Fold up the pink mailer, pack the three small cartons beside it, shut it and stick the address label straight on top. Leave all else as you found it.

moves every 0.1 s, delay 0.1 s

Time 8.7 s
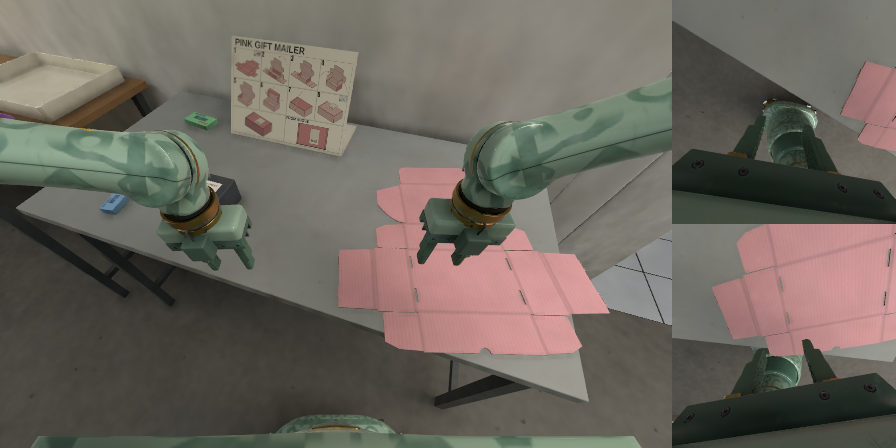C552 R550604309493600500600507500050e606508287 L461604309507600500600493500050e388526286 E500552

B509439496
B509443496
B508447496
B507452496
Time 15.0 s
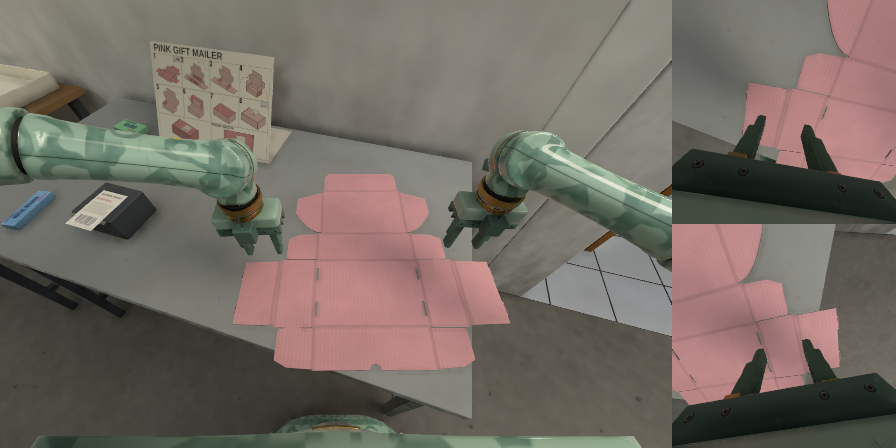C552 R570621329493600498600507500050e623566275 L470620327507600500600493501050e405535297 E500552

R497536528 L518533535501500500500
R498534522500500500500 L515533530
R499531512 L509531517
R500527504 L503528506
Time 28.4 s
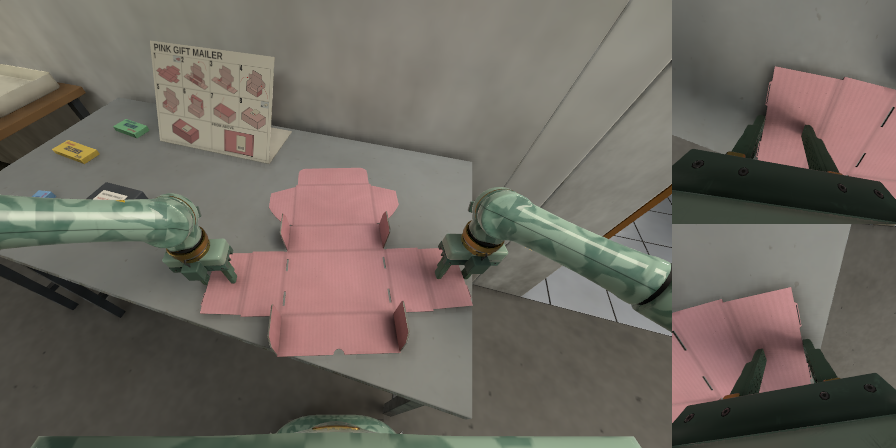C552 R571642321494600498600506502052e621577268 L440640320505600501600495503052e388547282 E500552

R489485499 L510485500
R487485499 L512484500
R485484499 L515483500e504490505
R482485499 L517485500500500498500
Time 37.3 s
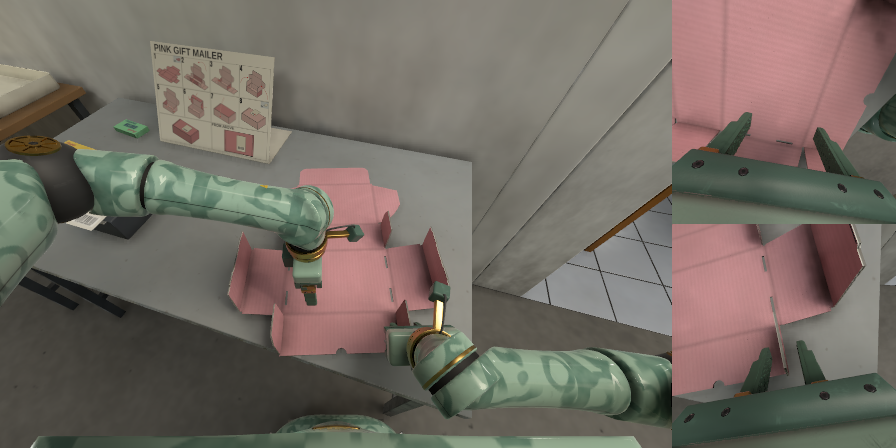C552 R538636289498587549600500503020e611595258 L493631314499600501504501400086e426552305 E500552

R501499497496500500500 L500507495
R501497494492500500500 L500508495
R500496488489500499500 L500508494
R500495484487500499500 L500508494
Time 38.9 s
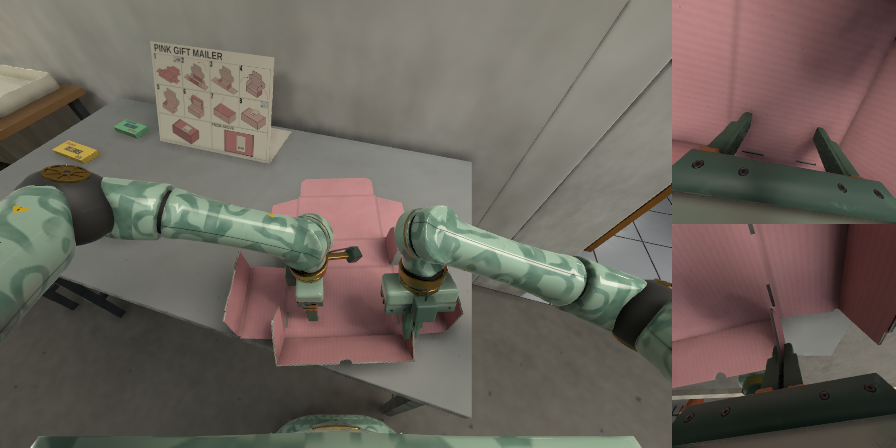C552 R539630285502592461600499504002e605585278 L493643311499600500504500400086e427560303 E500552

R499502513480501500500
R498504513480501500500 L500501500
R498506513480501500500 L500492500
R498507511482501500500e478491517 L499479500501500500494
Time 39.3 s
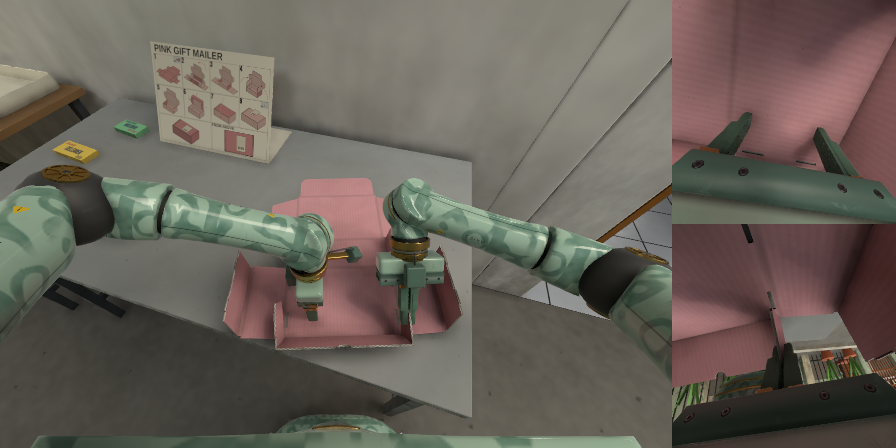C552 R538629291503573431600500504002e597580287 L493642311499600500504500400086e427560303 E500552

R499506506491501500500e487493511 L496462501506500500500
Re497500502 L492450502512500500500
R501504499502500499500 L485452498514500501500
L478460493513500501500
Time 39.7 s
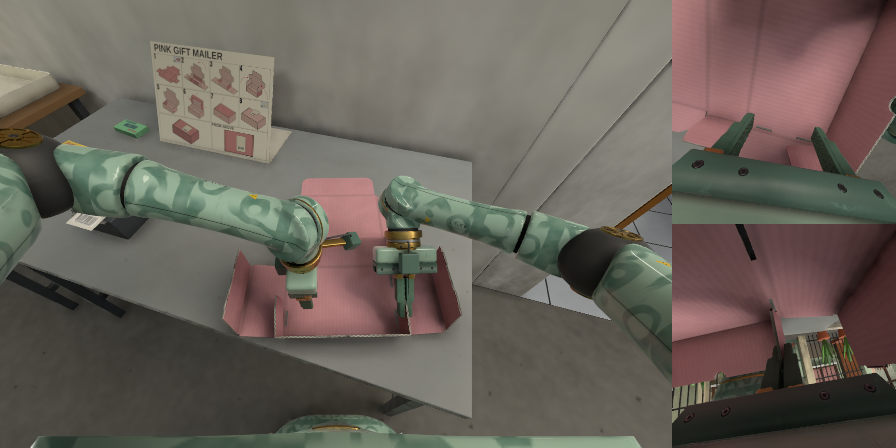C552 R538630293502563422600500503002e591576293 L490625311500599513504513401080e423549304 E500552

L468474485512500501500
R500504499501500500500 L461486479510500501500
L474494485506500501500
L490498495
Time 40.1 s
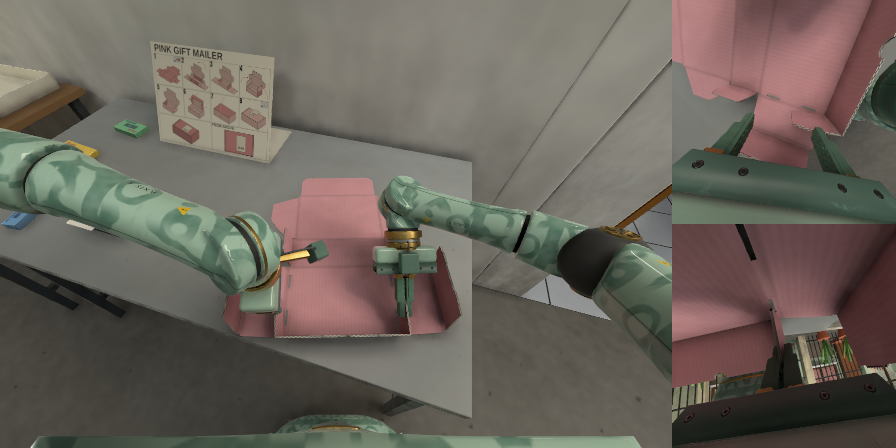C552 R538630293503563422600500504002e591576293 L477615304499595530503530405080e411539301 E500552

hold
hold
R501504499 L501507505500501500500
L503514509
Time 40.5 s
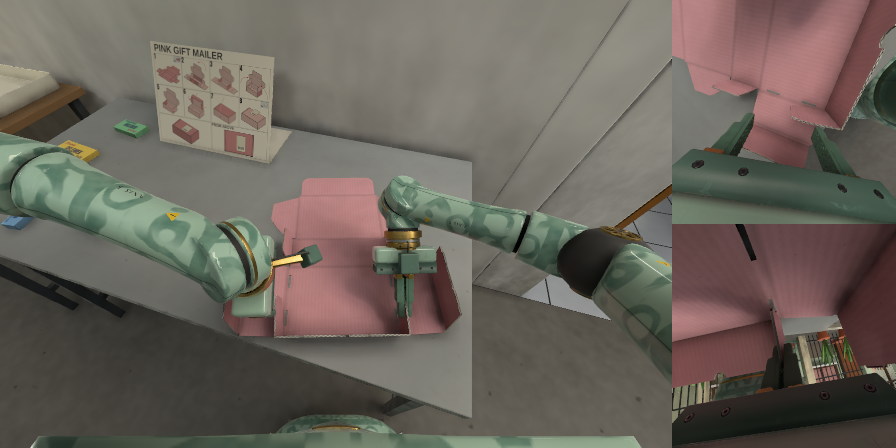C552 R538630293502563422600500503002e591576293 L476615304498595530503530405080e410539300 E500552

L502514507500501500500
R501504499501500500538 L501509502
L499507501
R501501502503500500500 L499508501
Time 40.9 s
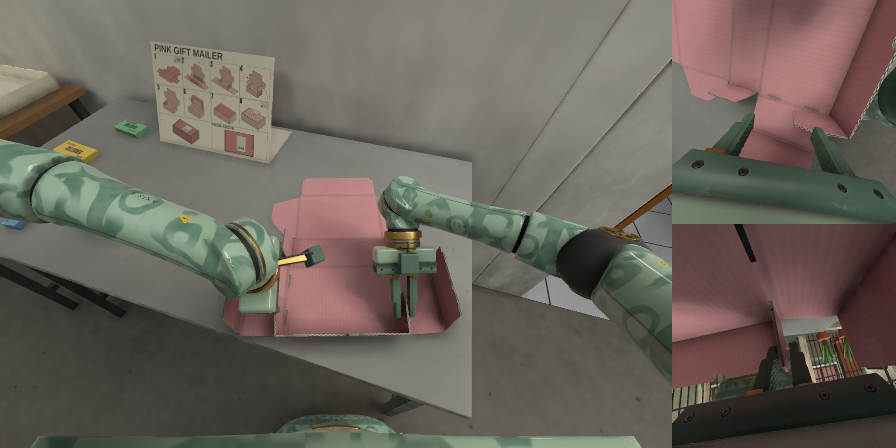C552 R538631293502563422600500503032e591577293 L477619307499595530502530405078e410542300 E500552

R500492520512500500500 L499508502
R500485540521501500500 L499509503
R500490552523501500500e497492506 L499509504
R500499557521501501500e488500505 L499510504
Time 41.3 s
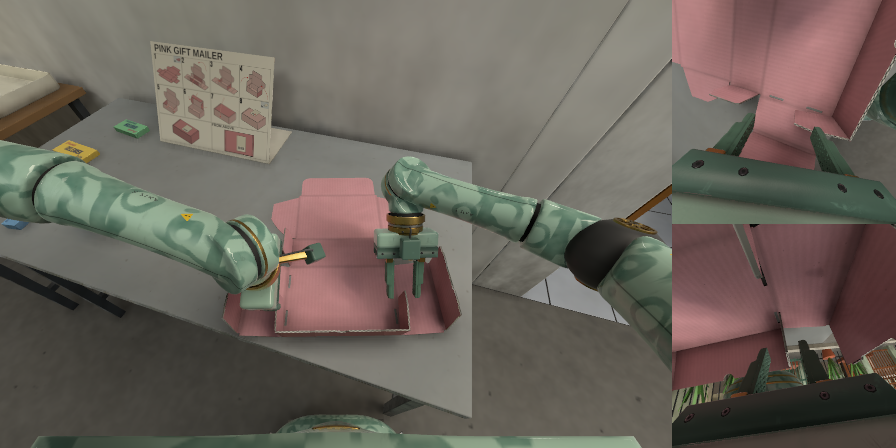C552 R538627305502578437600500502040e592574294 L477620308499596530502530404078e410543300 E500552

R500507554516500501500e482503505 L499510504
R500510549512500500500e476504506 L499510502
R499513541507500500500 L499509501
R499514534503500500500 L499509500
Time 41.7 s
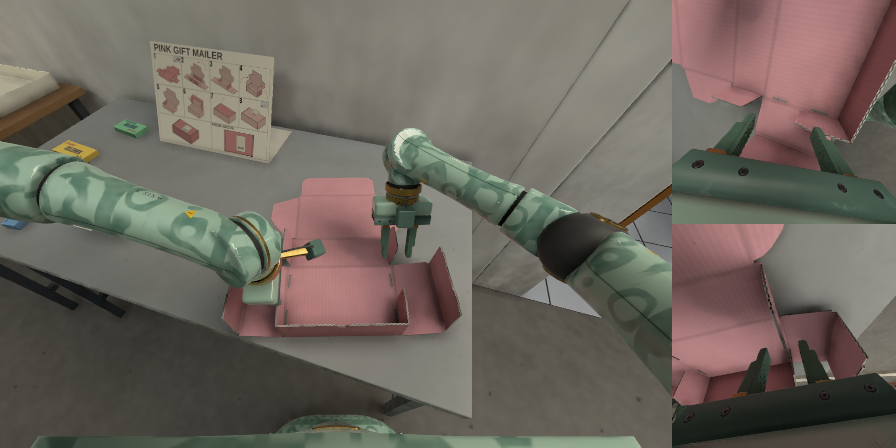C552 R538630328500589455600500502040e584574296 L477621311499595530502530405077e410543300 E500552

R499515532
R499514529
R499509517
hold
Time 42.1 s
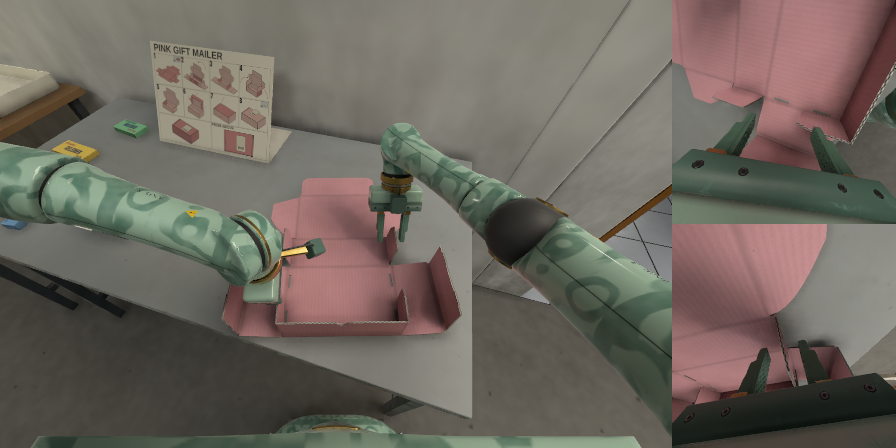C552 R538636341500590456600501501040e566571300 L477621311499595530502530405077e410544299 E500552

hold
hold
hold
R500500500500500500460
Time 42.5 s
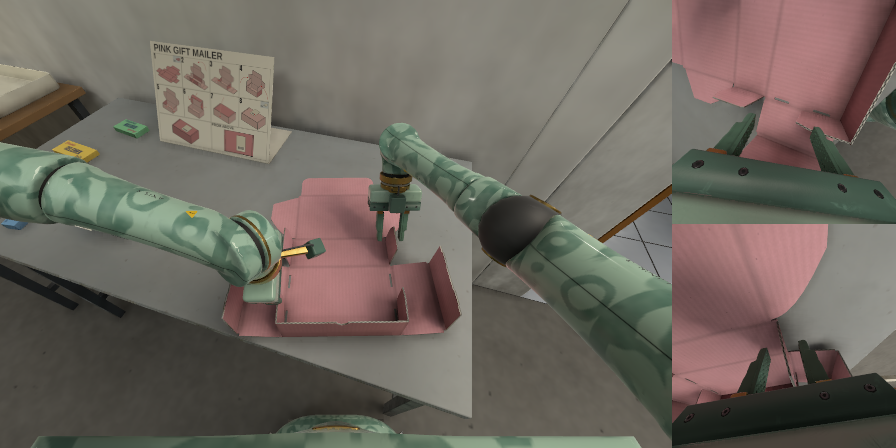C552 R538637342501590457600500502040e564570301 L477621311499595530502530405077e410544300 E500552

hold
hold
hold
R501499500501500499500
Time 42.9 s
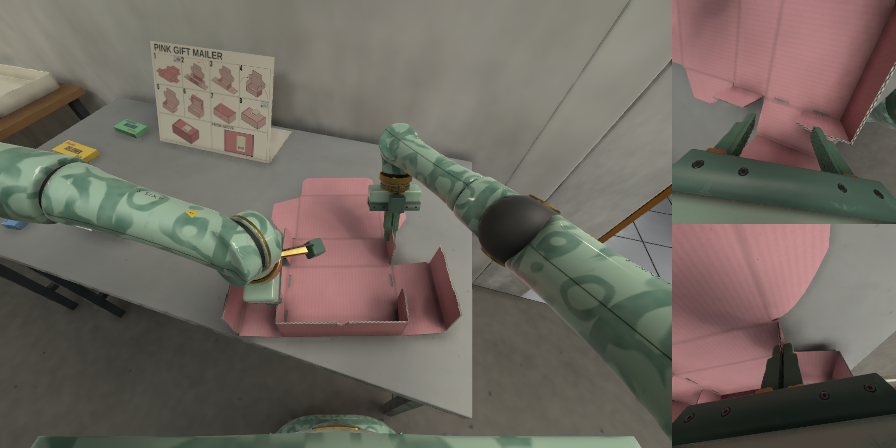C552 R538637342500590457600500502002e564570301 L477621311499595530502530405077e410544300 E500552

R501498499505500499500
R501496497509500500500
R502494495514500500500
R502492493519500500500
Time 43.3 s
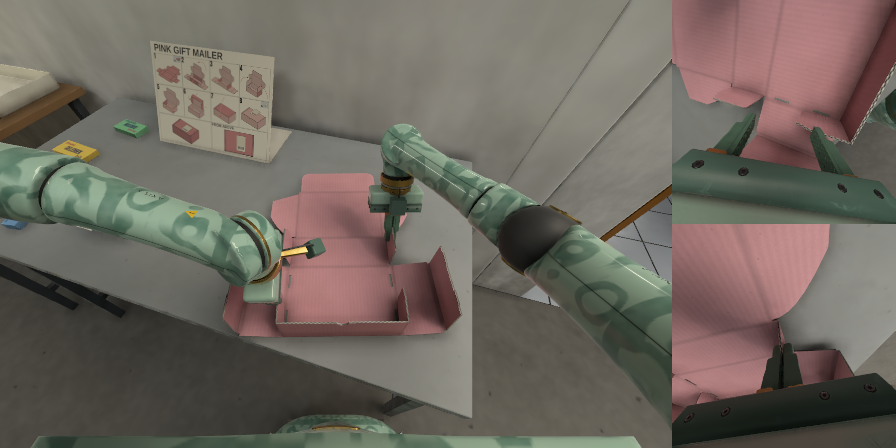C552 R538635341500594466600500502002e571573299 L477621311499595530502530405077e410544300 E500552

R502492491522500500500
R502492489524500500500
R501492488525500500500
R500494487526499500500e529516474
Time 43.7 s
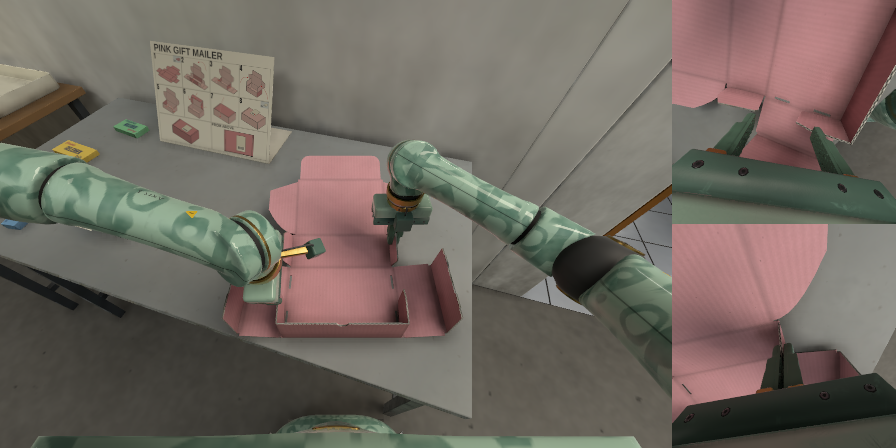C552 R538632337500600499600500501003e590579291 L477621311499595530502530405077e410544299 E500552

R500495486525499501500
R500496486524499501500
R500498486524499500500
R500500485524499500500
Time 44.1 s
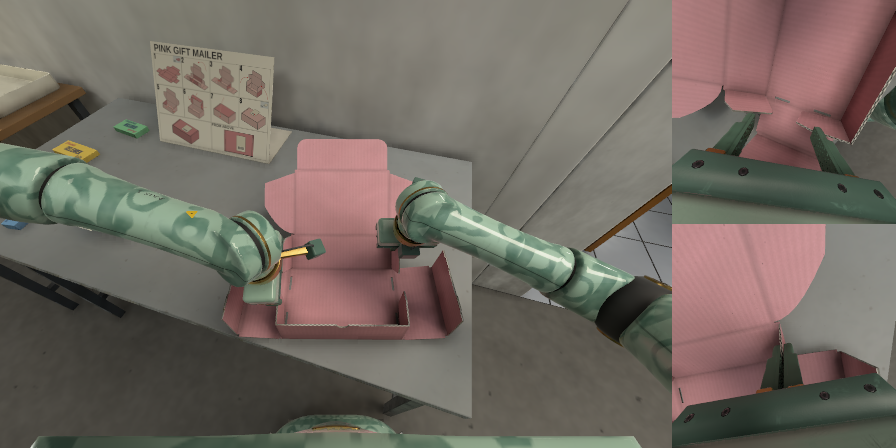C552 R538629331500593538600500501003e602585280 L477621311499596530502530405078e409544300 E500552

R500502485523500500500
R500504485521500500500
R500506487519500500500
R500508488517500500500
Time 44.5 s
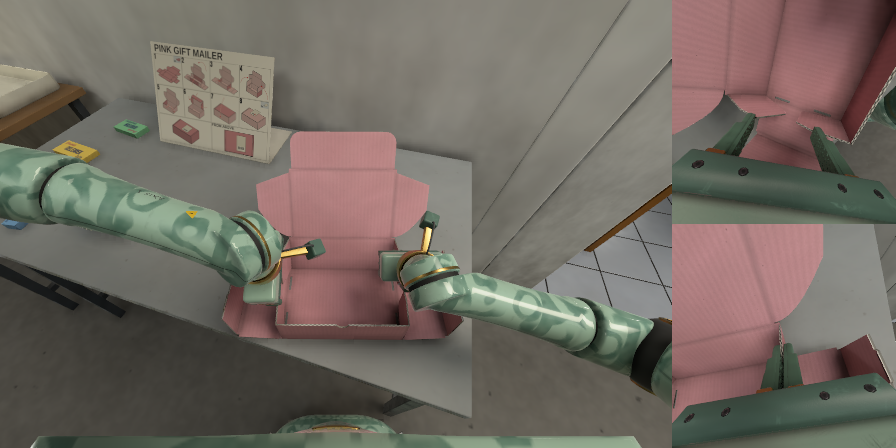C552 R538628326499572570600500502003e607591268 L477621311499595530502530405078e410544300 E500552

R500508492509500500500
hold
R500507498
hold
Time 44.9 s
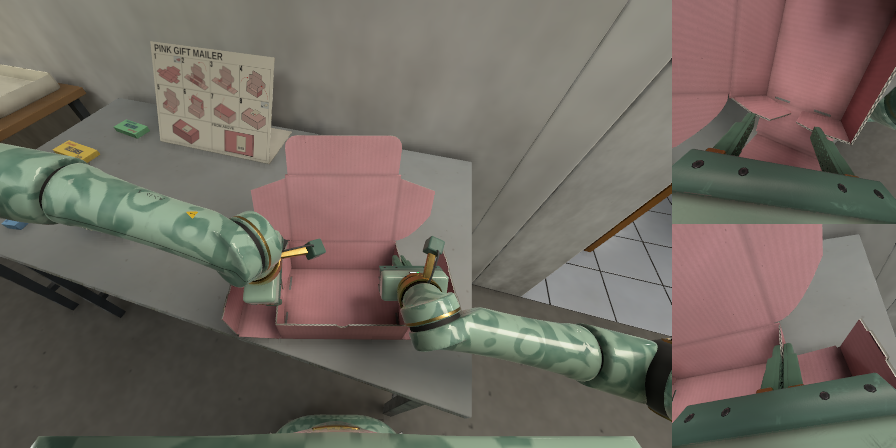C552 R538628323498561579600501502002e609594262 L477621311499595530502530405078e410544300 E500552

L499506499500500501519
L499507504496501501500
L500509508491502500516
R501507500498500499500 L499512506489501500500
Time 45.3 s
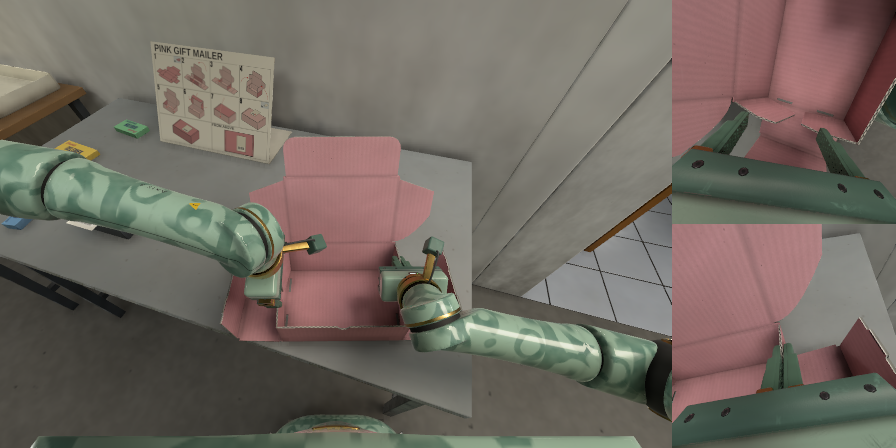C551 R538628323498561579600501502002e609594262 L477621312499597524501524403095e410543300 E500552

L498512505489500501500
L498510505494500501500
R501507500498500500538
L499509501
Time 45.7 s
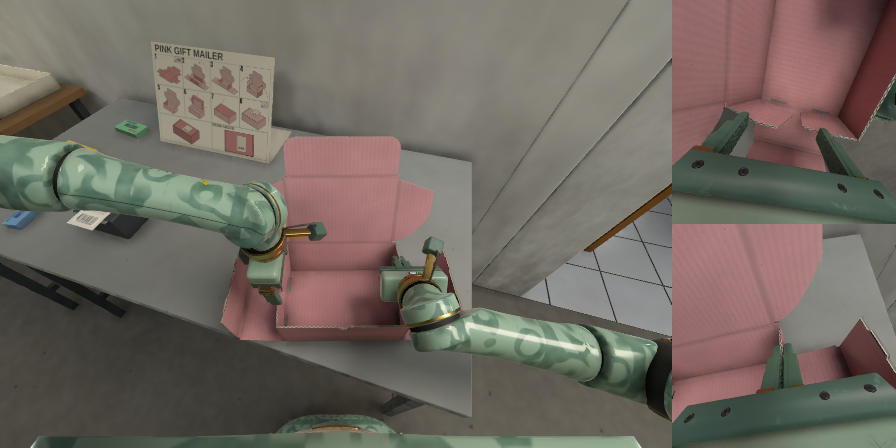C551 R538629323498561579600500502002e609594263 L477623314500600510500510400094e410543301 E500552

R501503500498501499540 L499509501500500500493
R501483495498500500532e502497502 L499509499
R502465489497500501500e505495501 L498509499500500500490
R505469491491499504500e508491503 L499509497499500501500
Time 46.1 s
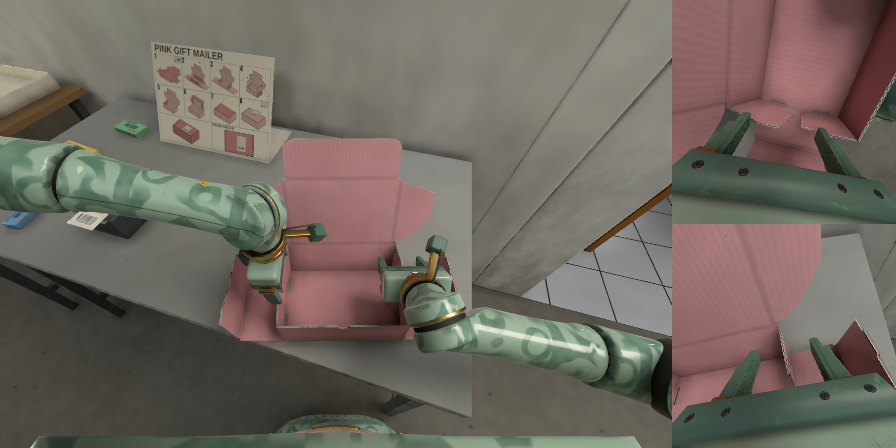C551 R539624321498563578600501502070e610594263 L477623313500600510500510400083e410544300 E500552

R506483495482498508540e514484507 L499509497499500501490
R508490496478497510500 L499509496497500500500
R511491494477496510500 L498509497497500500493
R516493491477496510500 L498510495496500500500
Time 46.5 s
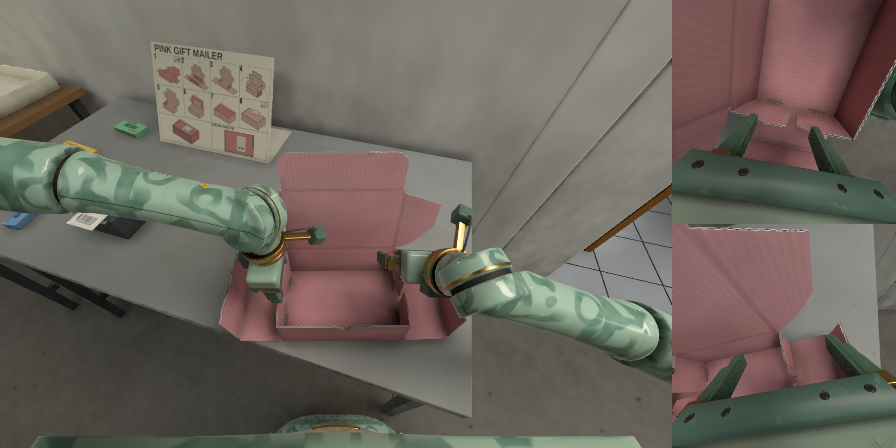C552 R542616317486580558599514504110e616587264 L477624311500600507500507400067e410544300 E500552

R519495489477497510500 L499509497496500500496
R521496488477497511500 L499509497496500501500
R520496488478497511500 L498509497497499501500
R513497493486498507500
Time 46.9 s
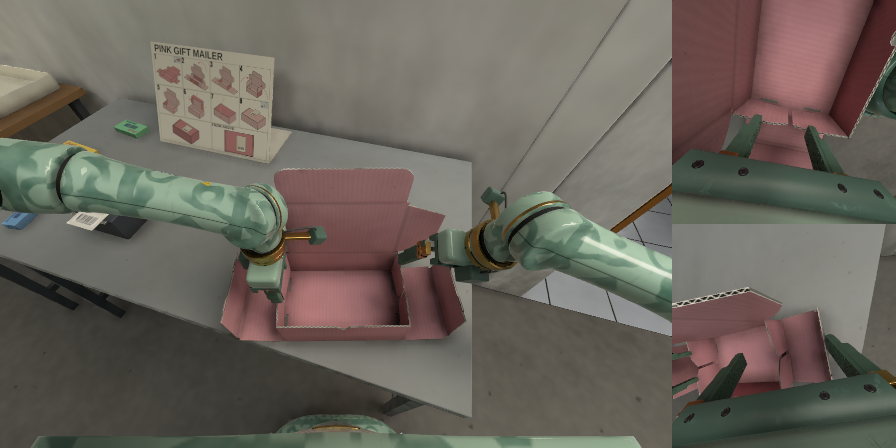C551 R550614312470591528595530501110e627574262 L477624310500600503500503400060e410544300 E500552

L498509498498500500500
R500500501498500500500
hold
hold
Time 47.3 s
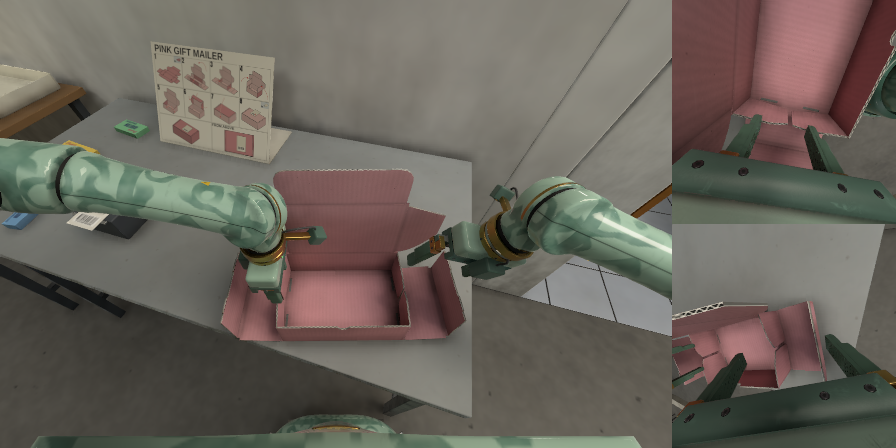C551 R552613311467592520594534499110e630570260 L477624310500600502500502400060e410544300 E500552

R500500500
hold
R499511502
R497533506500499500500
R496546507
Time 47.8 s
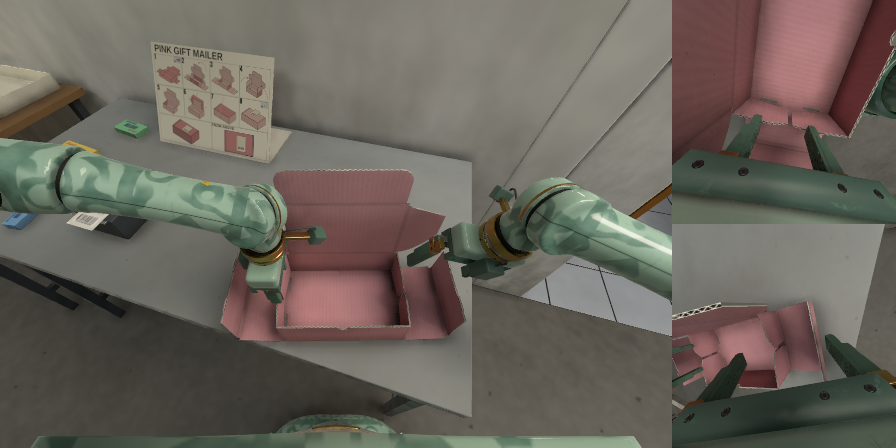C551 R552615311467592519594534499110e630571260 L477624310500600502500502400060e410544300 E500552

R495545504500499500500
R494538501
R495529500
R495520500
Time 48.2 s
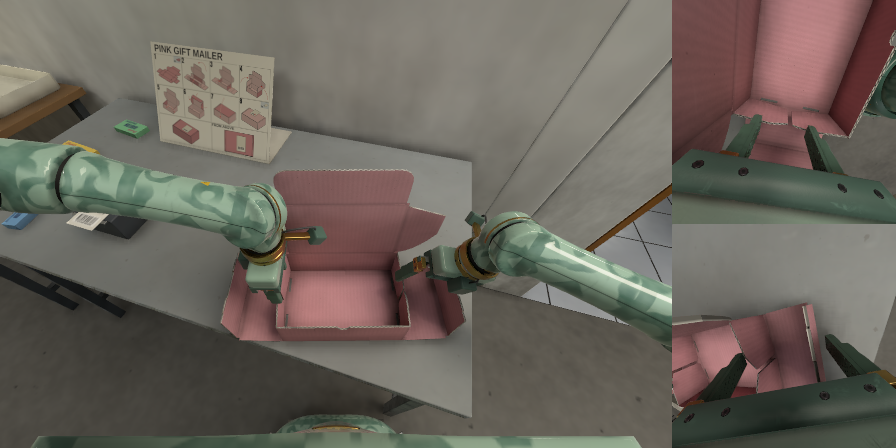C552 R550634313466592518594534501110e625580258 L477624310500600502500502400060e410544300 E500552

R493510500
R492499501
R493490501
R493483501501501500500
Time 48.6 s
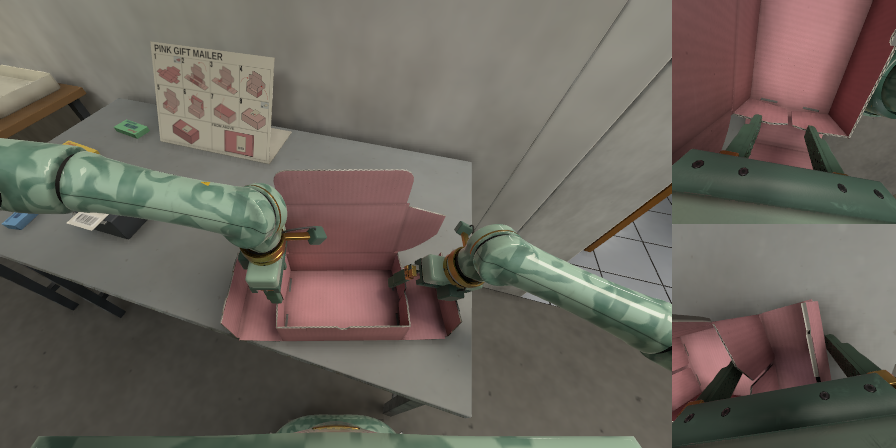C551 R548639313466592519594534501110e623583258 L477624310500600502500502400060e410544300 E500552

R489479501503501501500
R484476500504501503500
R478475500505502506500
R474477500505502509500
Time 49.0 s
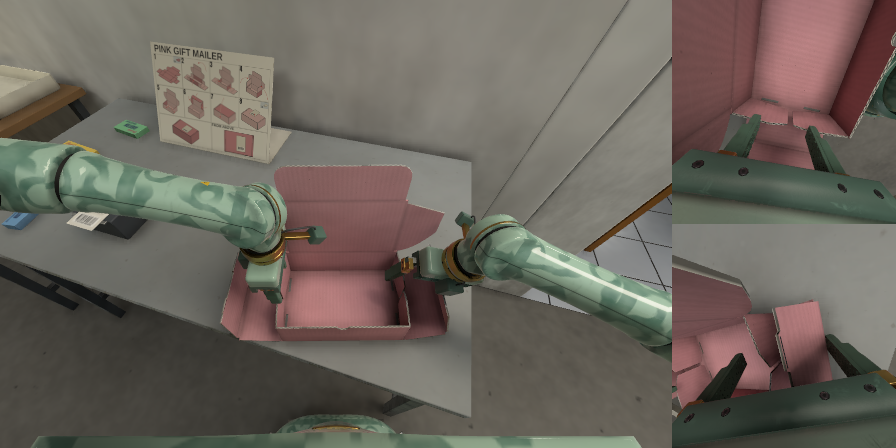C551 R544630313467592523594534501110e622582261 L477624310500600503500503400061e410544300 E500552

R472479501505502512500
R474483500505502514500
R477488500504502515500
R483492500504502513500
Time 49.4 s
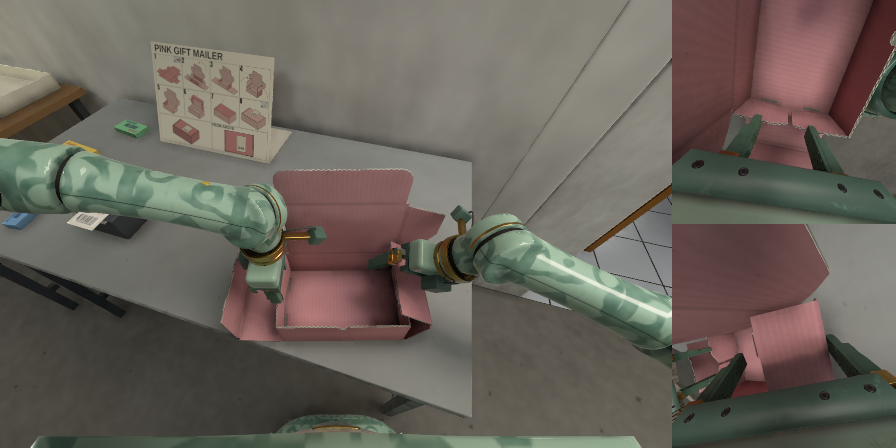C552 R533621313454583531588548501110e621584260 L477624310500600502500502400060e410544300 E500552

R491495501504503509500
R501501501503503505460
R510508501502502502460
R512513500502501497467
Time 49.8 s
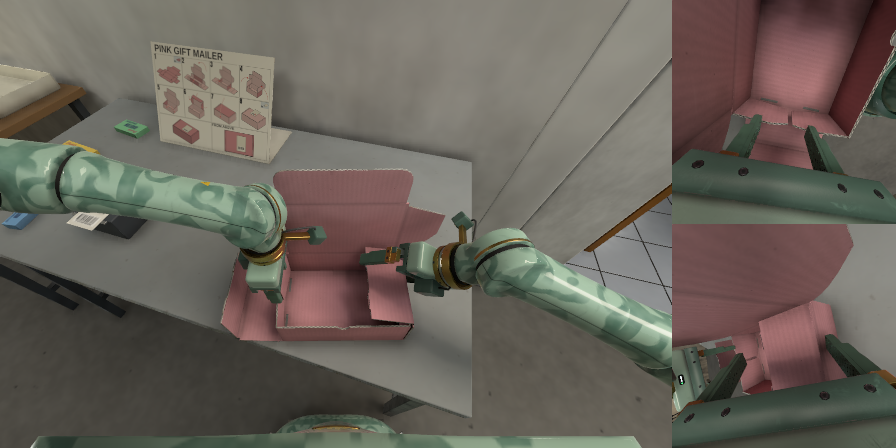C551 R529619313445574537580560500102e621586255 L477624310500600502500502400060e410544300 E500552

R502516500501500488500
R498516501500500480496
R498511501500500477500
R499508501500500477496
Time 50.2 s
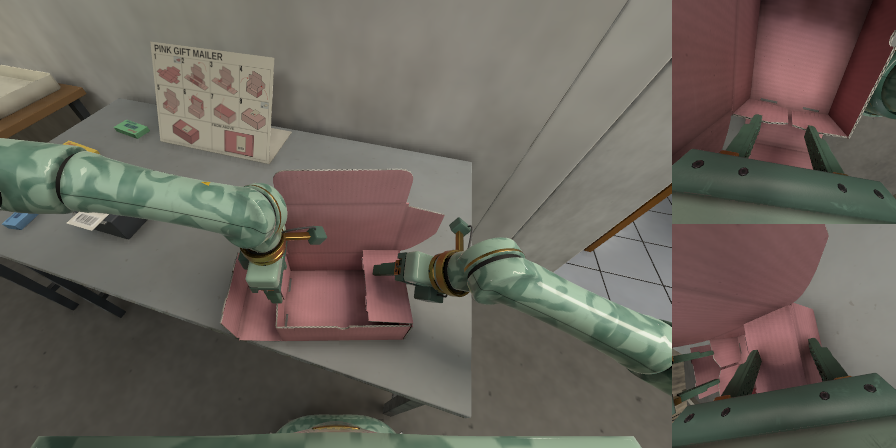C551 R532625312458582539589545501066e618589257 L477624310500600502500502400060e410544300 E500552

R500508501500500477500
R501510501500500477493
R503512501500500479500
R504514502501500482491
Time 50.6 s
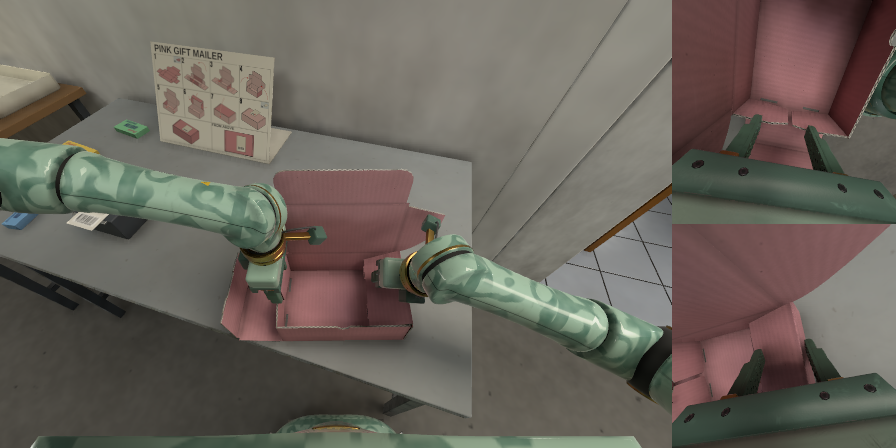C551 R532629312488591539599513501055e606593267 L477624310500600502500502400060e410544300 E500552

R506514502501500487500
R508515501500500491490
R510513500499500493488
R509511500500500495486
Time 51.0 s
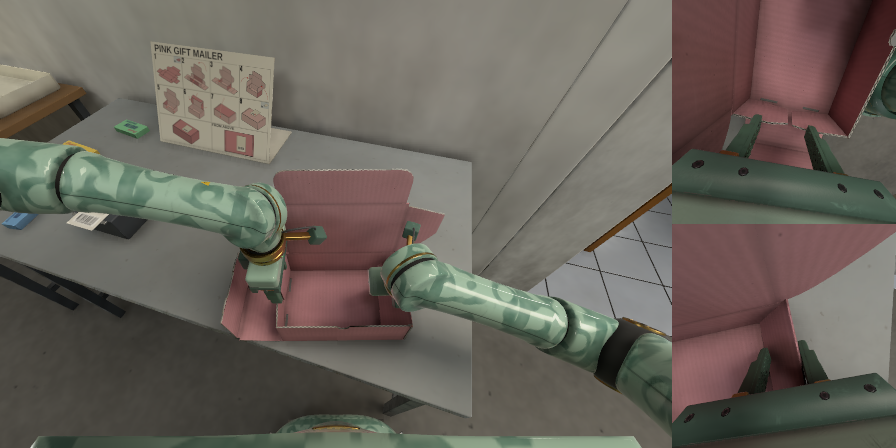C551 R535635313506591540600493502037e600596270 L477624310500600502500502400060e410544300 E500552

R510509501500500497500
R509508501499500498490
R507505501500501498475
hold
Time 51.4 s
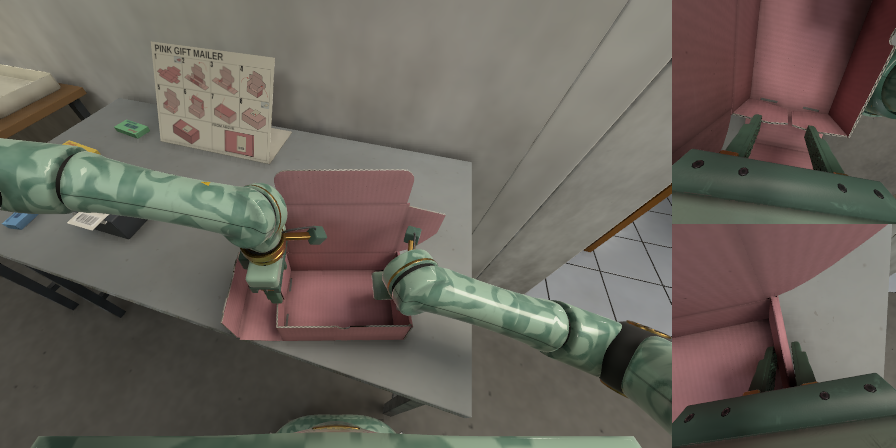C551 R538638313509591540599489502020e601596269 L477624310500600502499502400061e410544300 E500552

R503503501500500498500
hold
hold
R503502501
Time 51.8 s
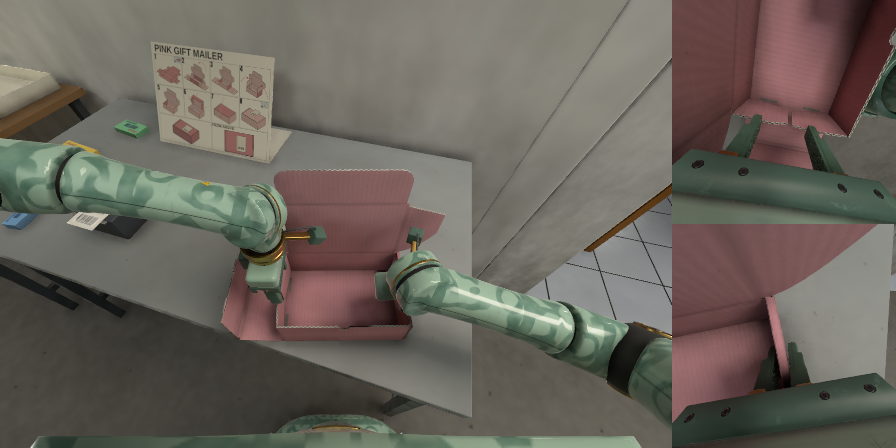C551 R538638313507591540600491502013e603595268 L477624310500600502500502400061e410544300 E500552

hold
hold
hold
hold
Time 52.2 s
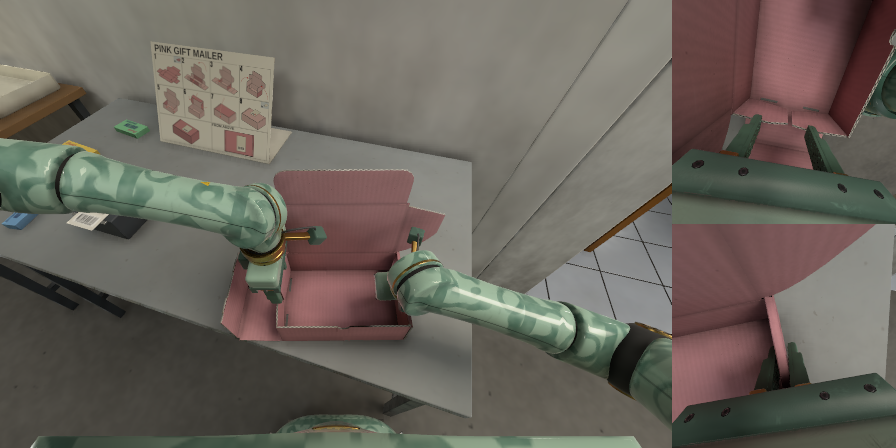C551 R539638312507591540600491502013e603595268 L477624310500600502500502400061e410544300 E500552

hold
hold
R504504501500501496506
R505506501
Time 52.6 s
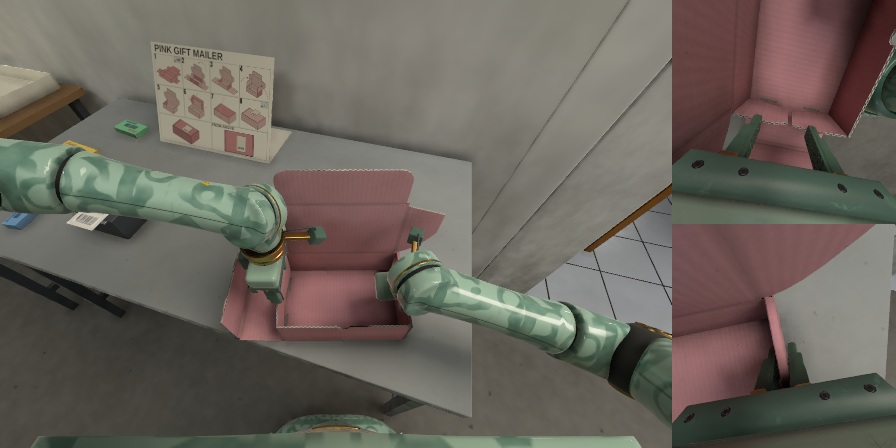C551 R539638312507591540600491502013e603595268 L477624310500600502500502400061e410544300 E500552

R505510501
R504514501500500497506
R504516501499500497506
R504516501499501497500
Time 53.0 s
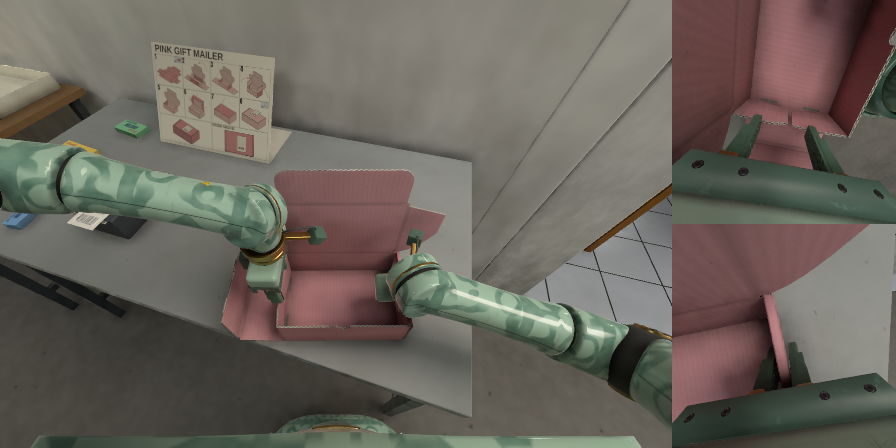C551 R539640313508591541600491502015e603595268 L477624310500600502500502400061e410545300 E500552

R504516501500501497506
R504518502
R504518502
R504517502
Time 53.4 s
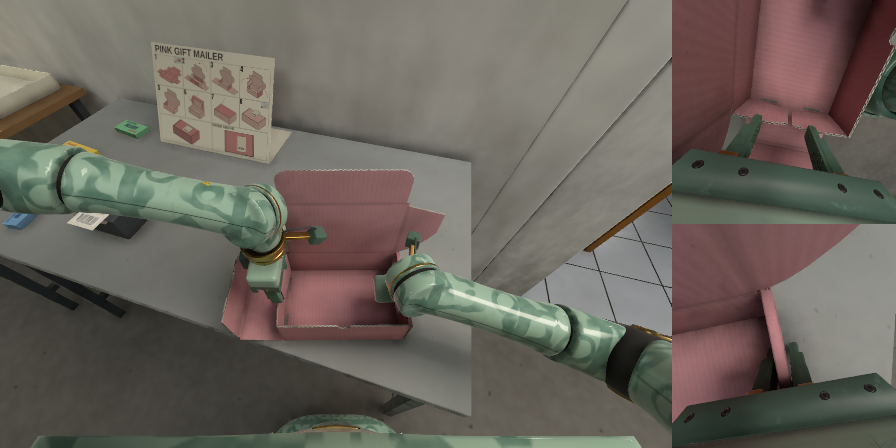C551 R539642313508592539600490502016e602596268 L477625311500600503500503400061e410545301 E500552

hold
R504517503
hold
R504517503502500497520 L498506498498498501540
